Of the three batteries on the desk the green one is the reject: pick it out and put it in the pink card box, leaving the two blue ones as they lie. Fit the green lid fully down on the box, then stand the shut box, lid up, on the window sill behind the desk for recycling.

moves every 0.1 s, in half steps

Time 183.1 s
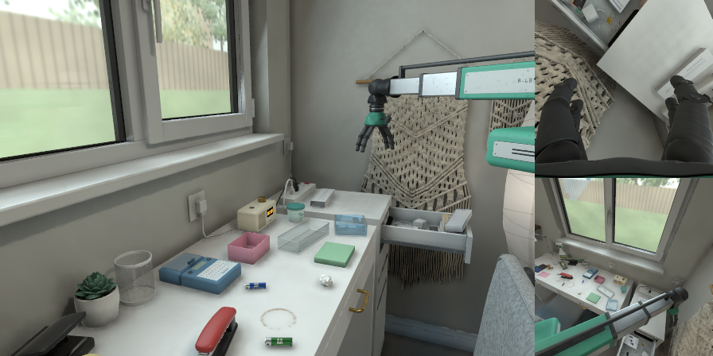C513 R612555629500600500406500466126t518426647i518574647m482574647r482426647e623493606

Rt500501500i500499500m500499500r500501500
R494500486500504500500t500503501i500496502m500496502r500504502
R485500466500508500500t500508503i500488504m500488504r500512504
R472500440500514500500t500503501i500497501m500497501r500503501
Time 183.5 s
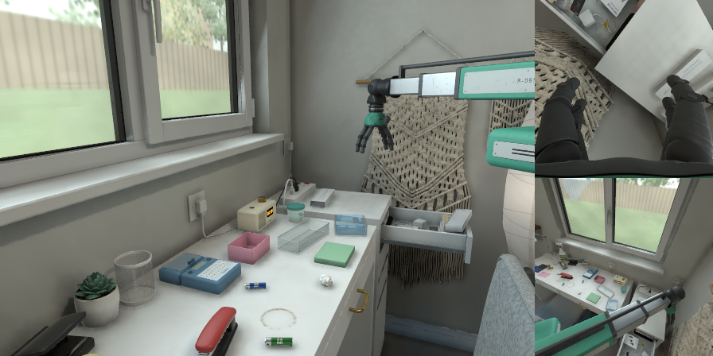C513 R610555624500600500405500470120t518431649i518567649m482567649r482433649e621493603

R461500416500520500500t500513503i500481504m500481504r500519504
R455500402500524500500t500499498i500503497m500503497r500497497
R454500401500524500500t500499498i500503497m500503497r500497497
R452500402500524500500t500497497i500507496m500507496r500493496
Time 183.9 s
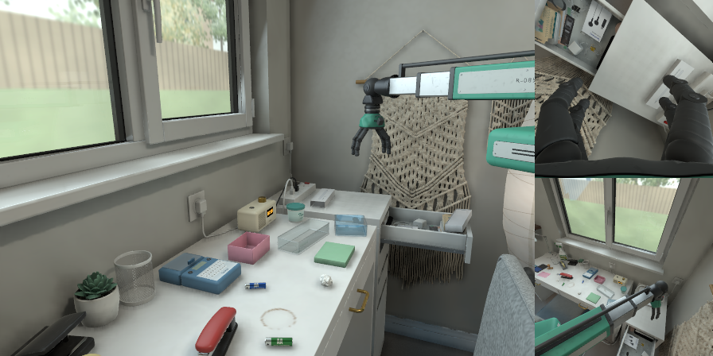C513 R600555603500600501401501487116t518433647i518565648m482565648r482435648e614493584

R454500401499524501500t500504499i500500498m500500498r500500498
R454500401499524501500t500506499i500496499m500496499r500504499
R455500402499524501500t500506500i500495500m500495500r500505500
R454500401499524501500i500495500m500495500r500505500
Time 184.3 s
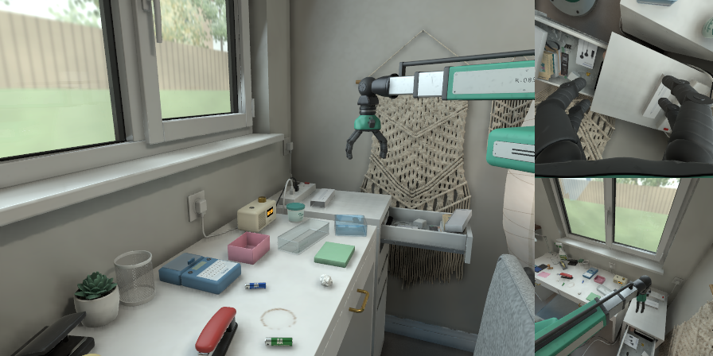C513 R590555581500600500400500506106t518440647i518561647m482561647r482439647e606493564

R454500401500522500500t500502500i500494500m500494500r500506500
R454500403500522500500t500508500i500490500m500490500r500510500
R454500403499524501500t500509500i500495500m500495500r500505500
R454500401499524501500t500508500i500495500m500495500r500505500
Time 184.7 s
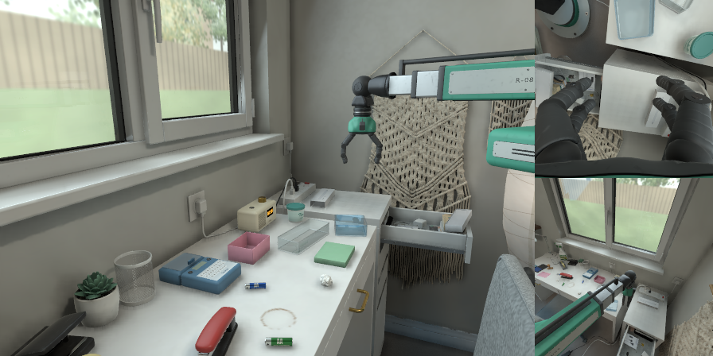C513 R579555559500600501403500524089t518448647i518553647m482553647r482447647e599493545

R454500401499524501500t500506500i500495500m500495500r500505500
R455500402499524501500t500505500
R455500402499524501500t500506500i500494500m500494500r500506500
R454500401497524500500t500506500i500495500m500495500r500505500
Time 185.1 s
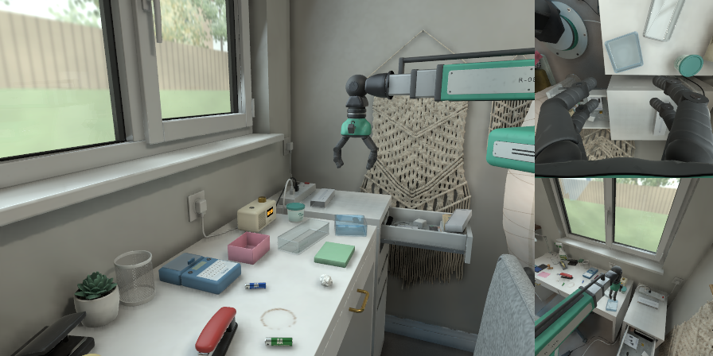C513 R569555537500600501409500541076t518455647i518548647m482548647r482452647e591493526

R454500401499524499500t500506500i500494500m500494500r500506500
R454500403500524500500t500506500i500495500m500495500r500505500
R454500401499524501500t500504500i500494500m500494500r500506500
R454500401499524501500t500504500i500490500m500490500r500510500
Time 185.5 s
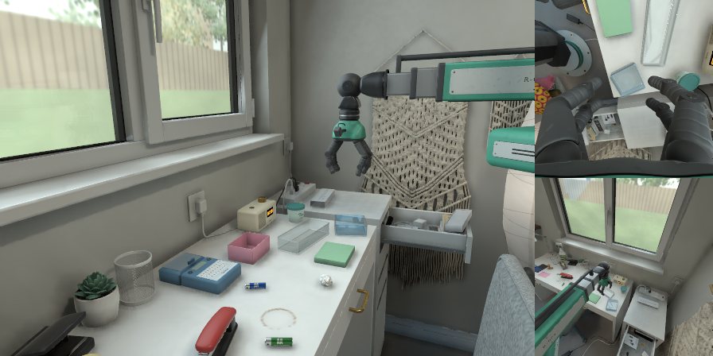C513 R559555515500600501418500557063t518462647i518541647m482541647r482459647e582493508

R455500402499524501500t500505500i500494500m500494500r500506500
R454500403499524501500t500505500i500495500m500495500r500505500
R452500402499524501500t500505500i500494500m500494500r500506500
R454500401499524501500t500505500i500495500m500495500r500505500
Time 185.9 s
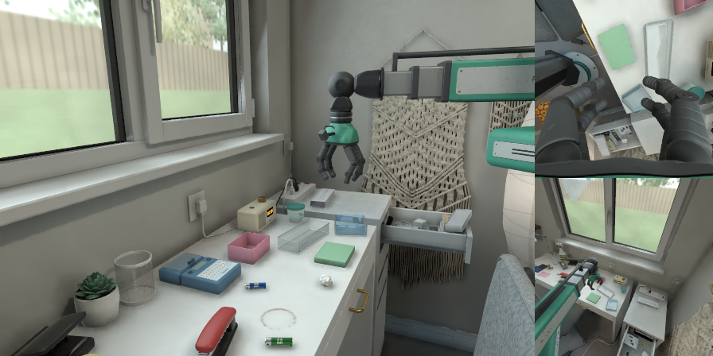C513 R548555494500600501430499571050t518468647i518533647m482533647r482467647e574493490

R454500401497524500500t500505500i500494500m500494500r500506500
R455500402499524499500t500505500i500495500m500495500r500505500
R454500403500524500500t500505500i500495500m500495500r500506500
R454500401499524501500t500506500i500495500m500495500r500505500
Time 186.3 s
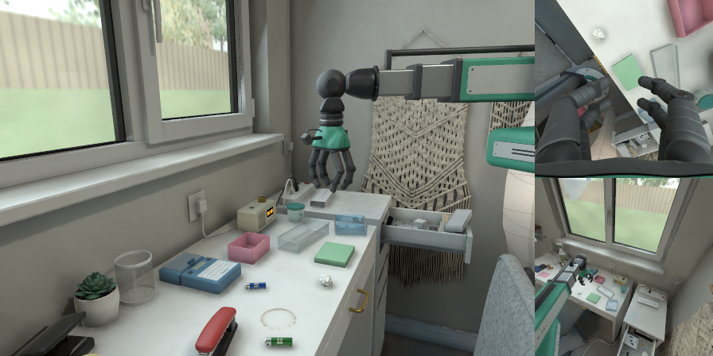C513 R538555472500600501444499583037t518474647i518527647m482527647r482473647e564493472

R454500401499524501500t500505500i500495500m500495500r500505500
R454500401499524501500t500504500i500495500m500495500r500505500
R455500402499524501500t500505498i500493498m500493498r500507498
R454500403499524499500t500511496i500484495m500484495r500516495
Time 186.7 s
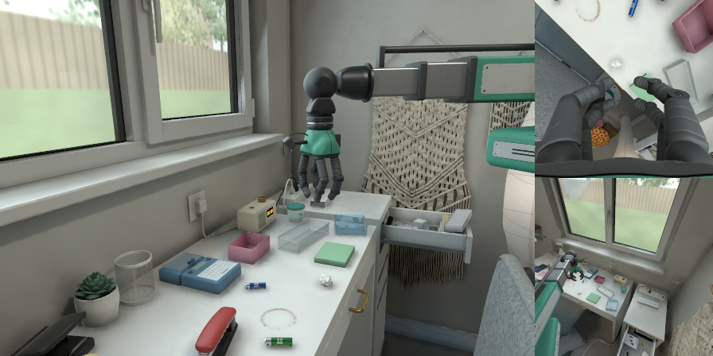C513 R528555450500600501460499592024t518481646i518520646m482520646r482480646e554493454

R452500402499524499500t500499500i500499500m500499500r500501500
R454500401499524501500t500496502
R455500402499524501500
R455500402499524501500
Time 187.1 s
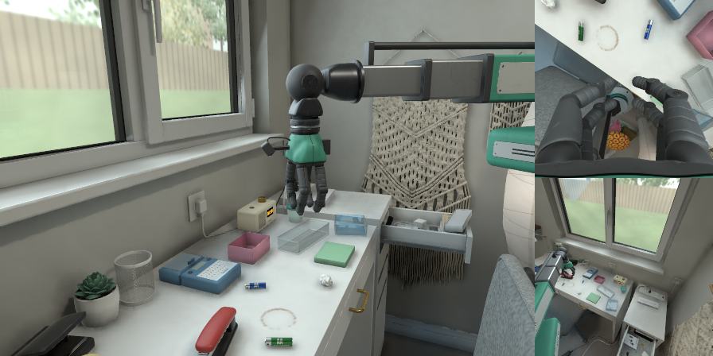C513 R517555428500600500478500598025t518479647i518520646m482520646r482480646e543493435

R452500402500524500500
R454500401499524499500
R454500401497522500500
R458500410499520501500
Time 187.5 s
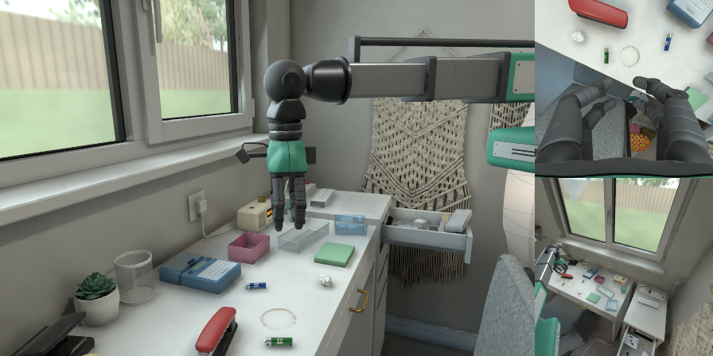C513 R507555407500600500495500600026t518479647i518521646m482521646r482480646e532493416

R466500426500518500500
R473500444500514500500
R482500461499510501500
R490500476499506501500
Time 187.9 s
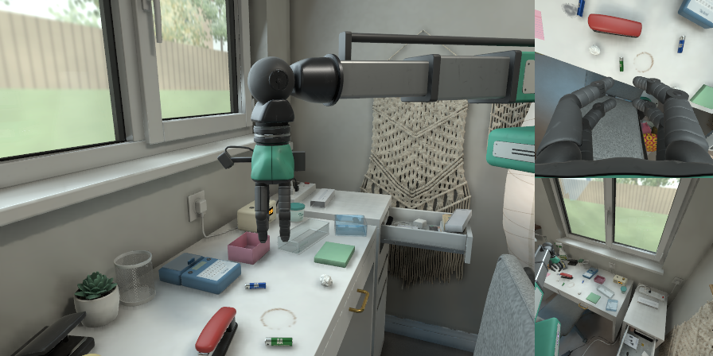C513 R501555395500600500505500600026t518479647i518521646m482521646r482480646e525493404

hold
hold
hold
hold
hold
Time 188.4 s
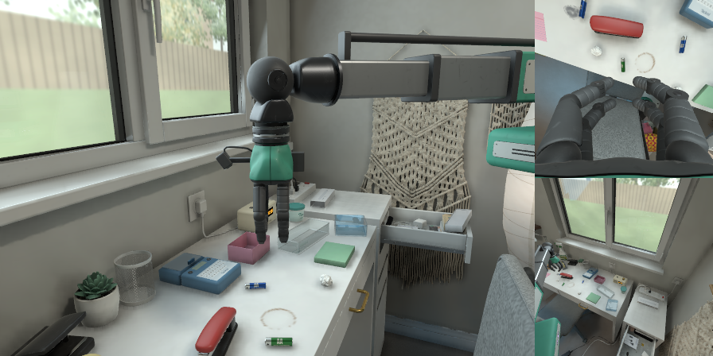C513 R501555395500600500505500600026t518479647i518521646m482521646r482480646e525493403

R500506500e499508501
R500518500e497518500
R500532500e497532500
R500542500e497540500
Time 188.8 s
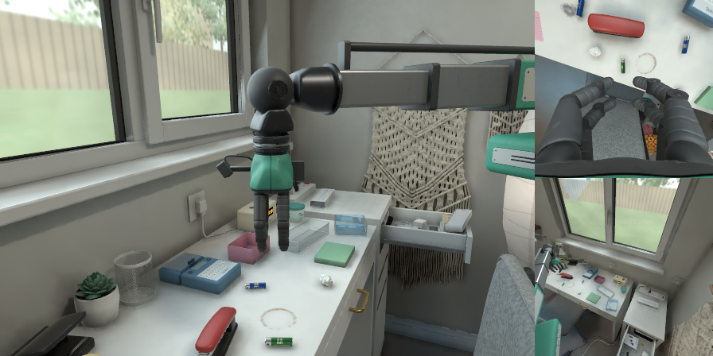C513 R501560395500600500505500600026t518479647i518521646m482521646r482480646e525497403

R500550500e497544500
R500558500e497544500
R500558500e497544500
R500556500e497544500
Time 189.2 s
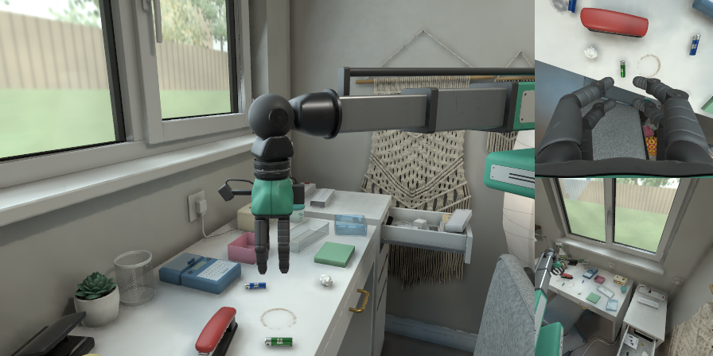C513 R501570395500600500505500600026t518479647i518521646m482521646r482480646e525507403

R500558500e497544500
R500556500e497544500
R500556500e497544500
R500558500e499544499
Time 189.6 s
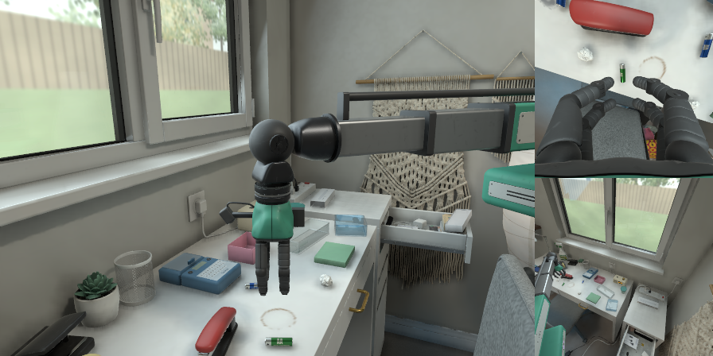C513 R501580395500600500505500600026t518479647i518521646m482521646r482480646e525517403

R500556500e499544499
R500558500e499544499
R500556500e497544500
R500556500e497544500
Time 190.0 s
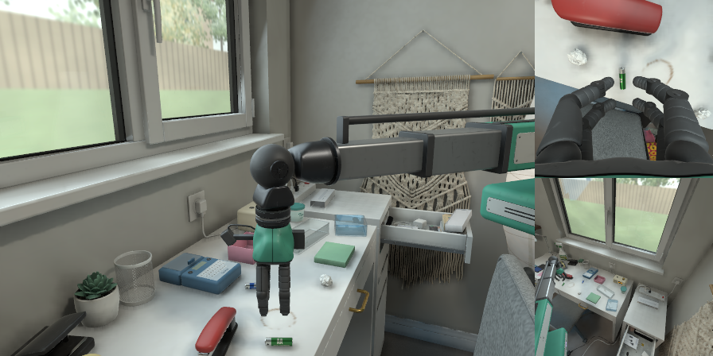C513 R501590395500600500505500600026t518479647i518521646m482521646r482480646e525527403

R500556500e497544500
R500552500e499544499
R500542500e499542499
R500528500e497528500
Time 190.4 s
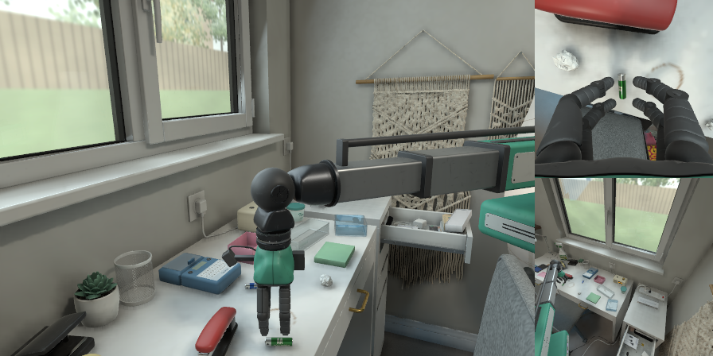C513 R501599395500600500505500600026t518479647i518521646m482521646r482480646e525537403

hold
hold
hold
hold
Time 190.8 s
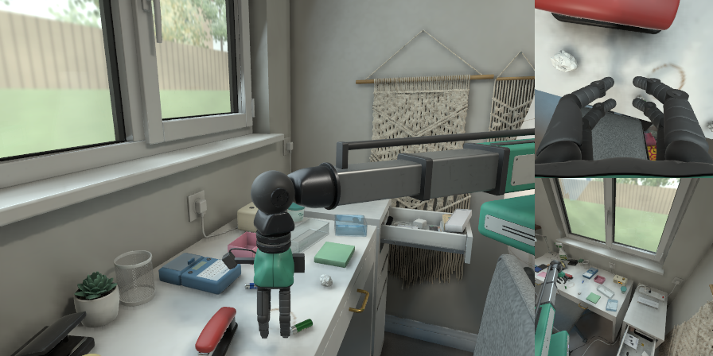C513 R501600395500600500505500600026t518479647i518521646m482521646r482480646e525538403

R506500506500490500500
R516500512499478499500
R526500519499468499500
R532500525500458500500
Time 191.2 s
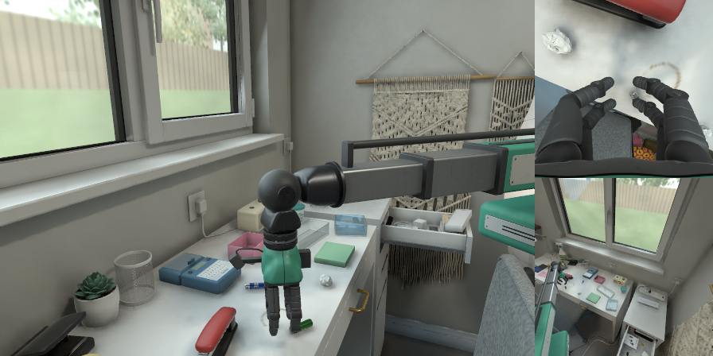C513 R505600398500600499486501599026t518479647i518521646m482521646r482480646e528538406

R535500527500454500500
R533500526500454500500
R527500523500460500500
R523500519501468501500
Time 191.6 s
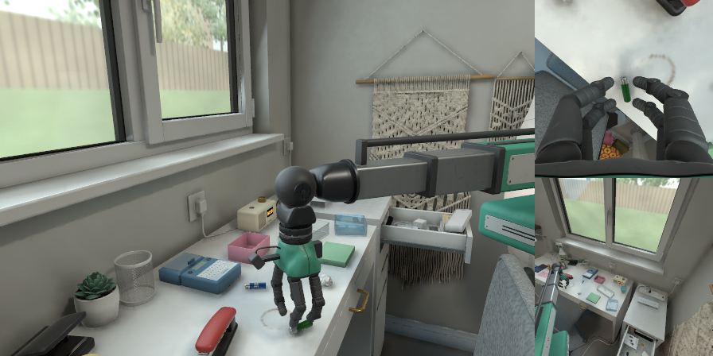C513 R512600404500600499456501590026t518479647i518521646m482521646r482480646e535538411

R517500514501476499500
R512500508501484499500
R504500504500492500500
hold
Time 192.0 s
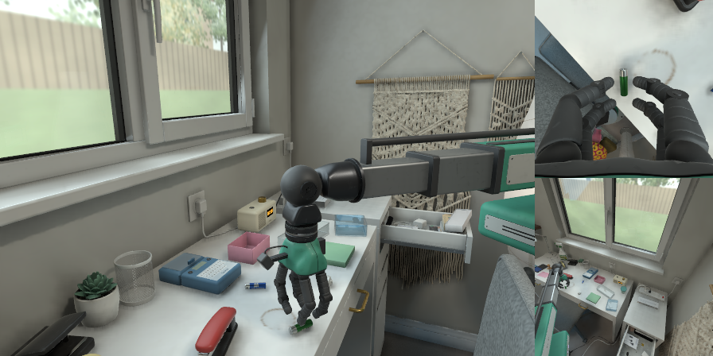C513 R514600405500600500446500584026t518479647i518521646m482521646r482480646e538538413

R500500500
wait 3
R500502500
R500504500
R500504500
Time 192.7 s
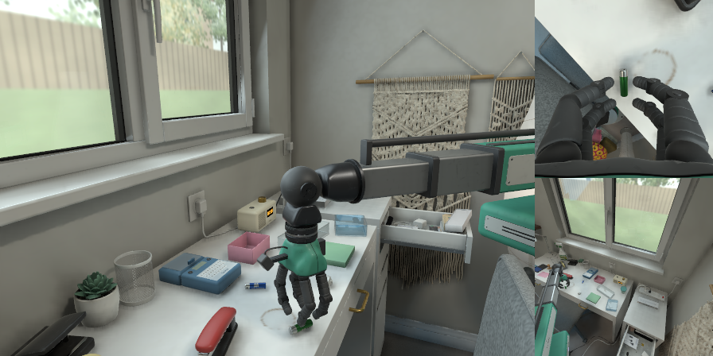C513 R514600405500600500447500585026t518479647i518521646m482521646r482480646e538539413

R500504500
R500506500
R500508500
R500508500
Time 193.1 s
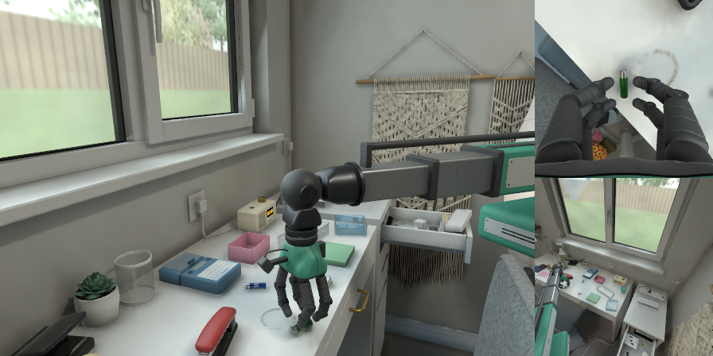C513 R514602405500600500447500585026t518479647i518521646m482521646r482480646e538540413

R500508500
R500508500
R500508500
R500510500
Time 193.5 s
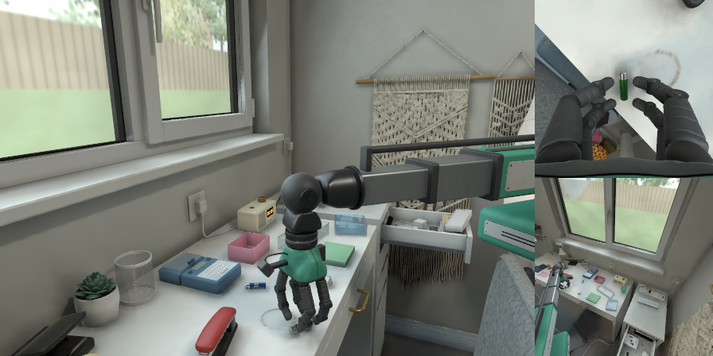C513 R514603405500600500447500585026t518479647i518521646m482521646r482480646e538542413

R500510500
R500510500
R500510500
R500510500
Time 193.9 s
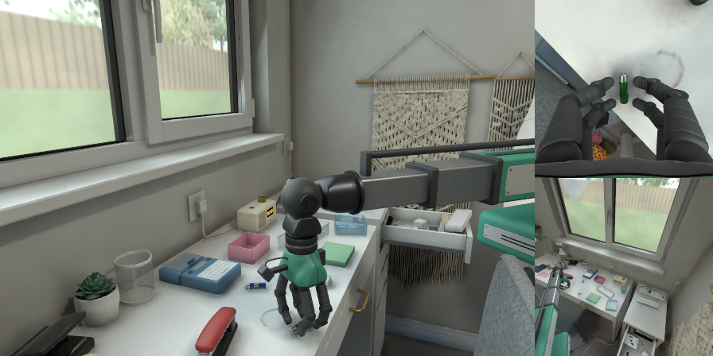C513 R514606405500600500447500585026t518479647i518521646m482521646r482480646e538544413

R500510500
R500510500
R500510500
R500500500
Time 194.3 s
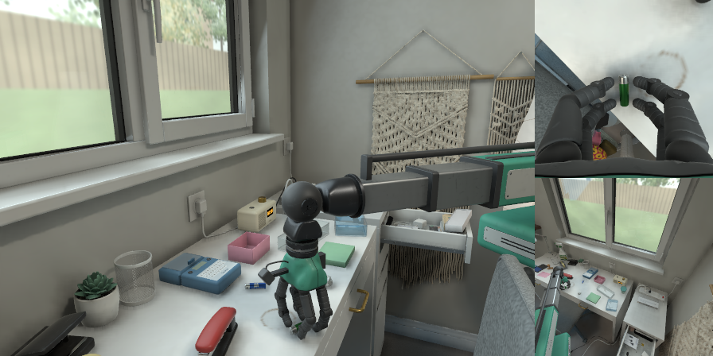C513 R514607405500600500447500585026t518480646i518521646m482521646r482480646e538546413

Rr500499501
Ri500500501m500500501
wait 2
Rt500501500r500501500
Rt500505500i500495500m500495500r500505500
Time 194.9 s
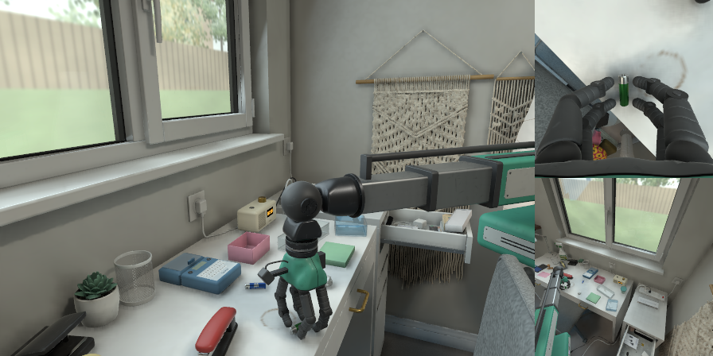C513 R514607405500600500447500585025t518480647i518520646m482521647r482480647e538546413

hold
Rt500505500m500495500r500505500
Rt500505500i500495500m500495500r500505500
Rt500505500i500495500m500495500r500505500
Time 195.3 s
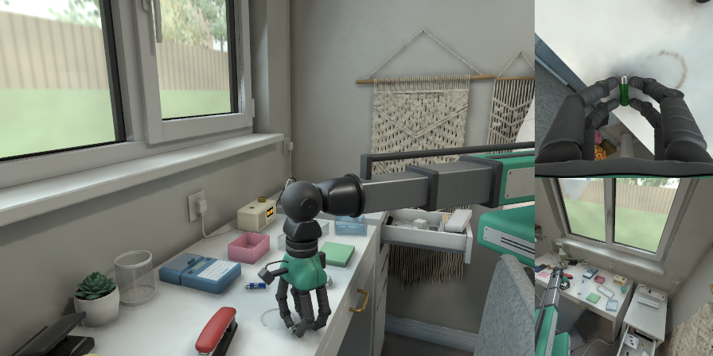C513 R514607405500600500447500585013t518486647i518515646m482515647r482486647e538546413

Rt500505500m500495500r500505500
Rt500501500i500499500m500499500r500501500
Rt500505498i500493497m500493497r500507497
Rt500509495i500486494m500487494r500513494
Rt500512494i500483492m500483492r500517492
Rt500511495i500484493m500484493r500516493
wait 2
R500498500
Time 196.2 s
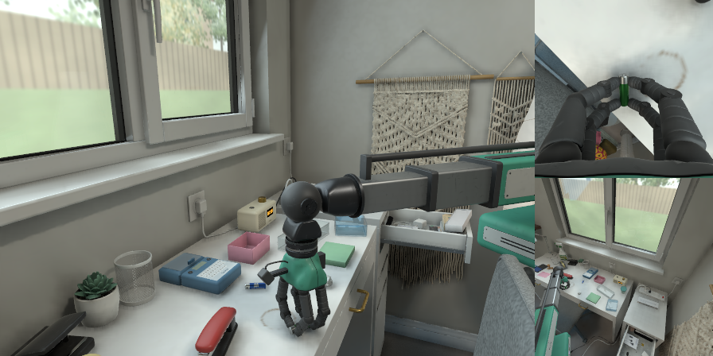C513 R514607405500600500447500585009t518488646i518513646m482513646r482488646e538546413

R500488500e500488500
R500474500e500474500
R500458500e500462500
R500446500e500456500
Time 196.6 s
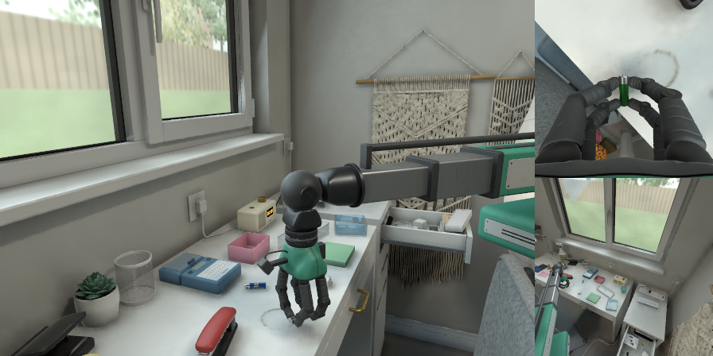C513 R514601405500600500447500585009t518488646i518513646m482513646r482488646e538541413

R500442500e500456500
R500444500e500456500
R500448500e500456500
R500460500e500460500
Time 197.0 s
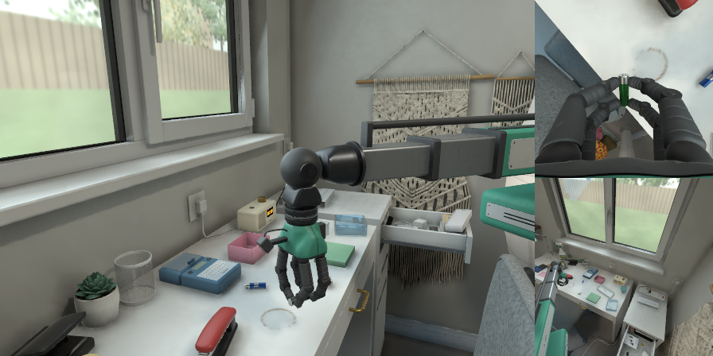C513 R514591405500600500447500585009t518488646i518513646m482513646r482488646e538530413

hold
hold
hold
hold
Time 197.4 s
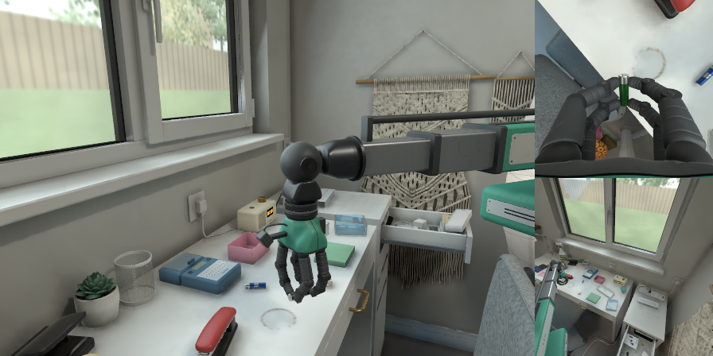C513 R514589405500600500447500585009t518488646i518513646m482513646r482488646e538528413

R499500504
R492500523500508500500
R484500546500516500500
R475500573499524501500
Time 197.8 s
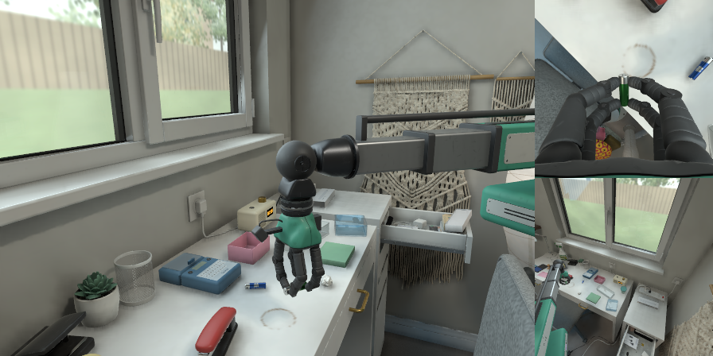C513 R512589412500600500454500589009t518488646i518513646m482513646r482488646e536528417

R468500594500532500500
R464500604500536500500
R463500606500536500500
R464500604501536501500
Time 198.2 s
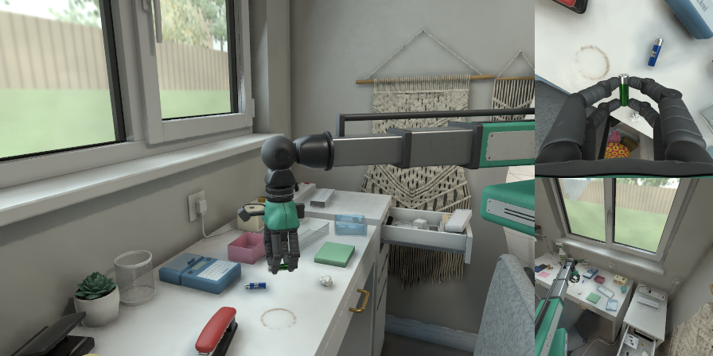C513 R504589435500600499479501598009t518488646i518513646m482513646r482488646e530528436

R464500604503534500500
R464500604501534499500
R464500604500536500500
R466500603501536501500
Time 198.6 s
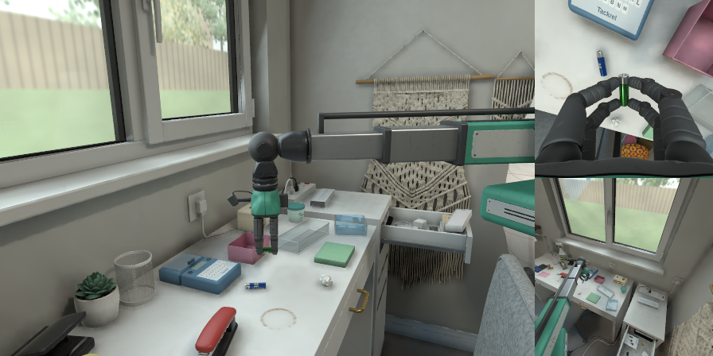C513 R497589458500600499506501600009t518488646i518513646m482513646r482488646e522528456

R464500604501534501500
R464500604500534500500
R466500600500534500500
R470500587503530500500
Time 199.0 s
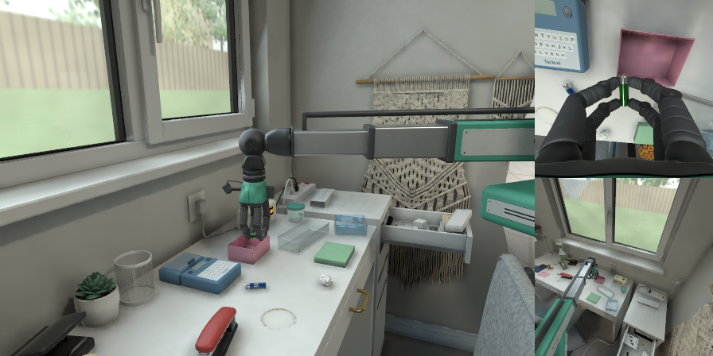C513 R489589481500600499532501595009t518488646i518513646m482513646r482488646e515528476

R475500573503524500500
R481500551500518500500
R488500536500512500500
R495500517
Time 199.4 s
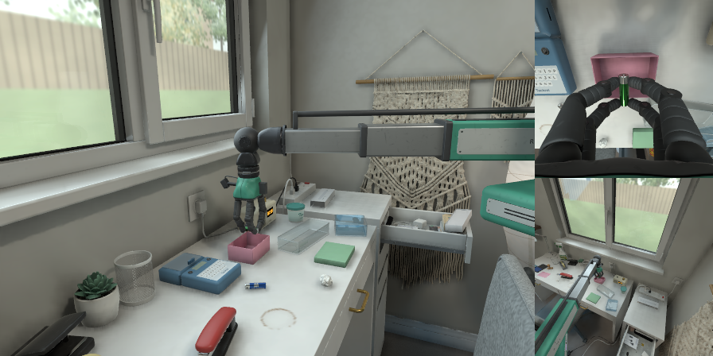C513 R486589491500600499543500590009t518488646i518513646m482513646r482488646e510528487

hold
R500500500501500501500
hold
hold
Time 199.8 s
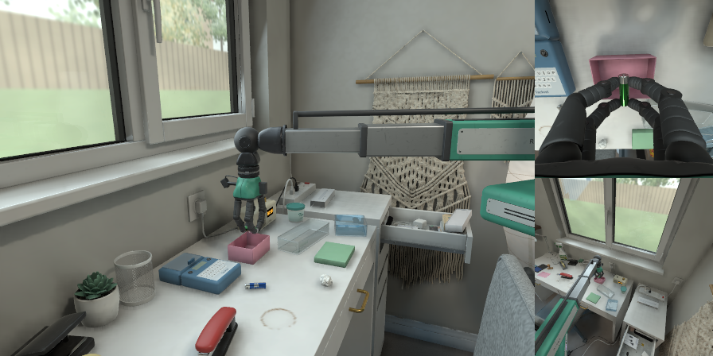C513 R486589491500600500543500590009t518488646i518513646m482513646r482488646e511528487

R494500500
R489500503
hold
hold
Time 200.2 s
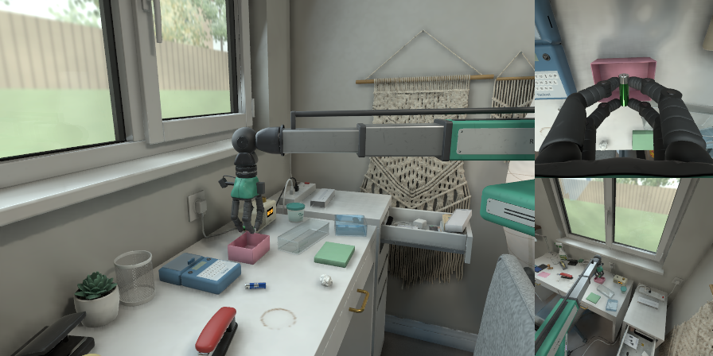C513 R484589492500600500543500590009t518488646i518513646m482513646r482488646e509528488

hold
R500504500
R500518500e499518501
R500534500e499534501
R500548500e499542501
